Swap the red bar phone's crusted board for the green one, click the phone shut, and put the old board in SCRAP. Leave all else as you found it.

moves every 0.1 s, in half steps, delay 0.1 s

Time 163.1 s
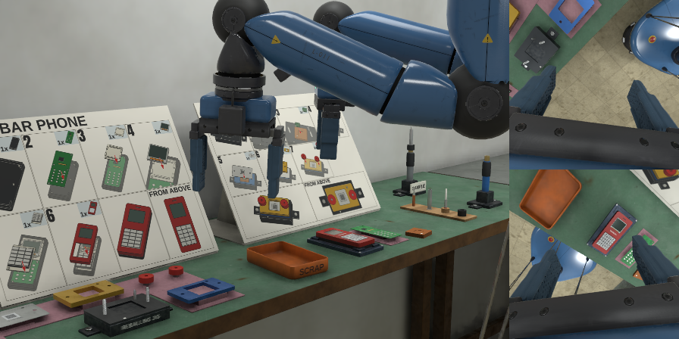C511 R528559577495600501502499600094e608512553 L490559493496600507598506481094e568525474

B499518503
B500511502
hold
hold
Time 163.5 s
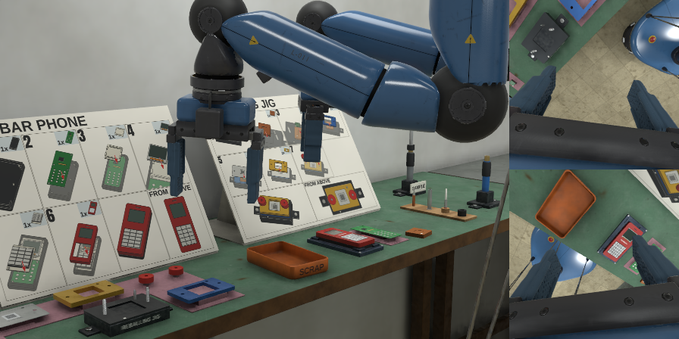C511 R525559575495600501501499600094e603512549 L487559490496600507598506481094e564525470

hold
hold
hold
hold
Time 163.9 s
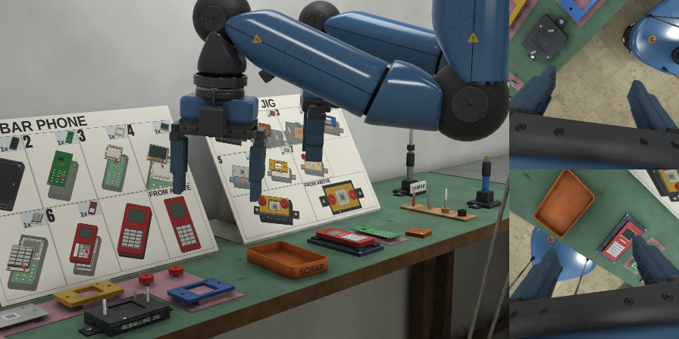C511 R525559575495600501501499600094e603512549 L487558491495600507598506481094e564525470

hold
hold
hold
R502500502502462500470 L504500504498524502460
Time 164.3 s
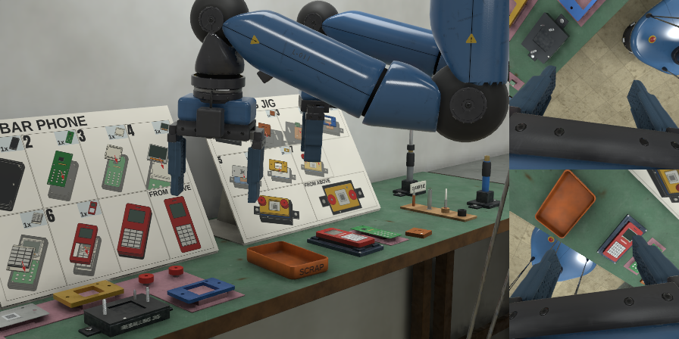C511 R525559575495600501501499600094e603512549 L487558491495600507598506481094e564525470

R502502502504422498500 L505502506496548506460
R504506502504410498500 L509506513491558507460
R504508502504410498500 L513508517489562507500
R505510506504410498500 L516510525487564509500
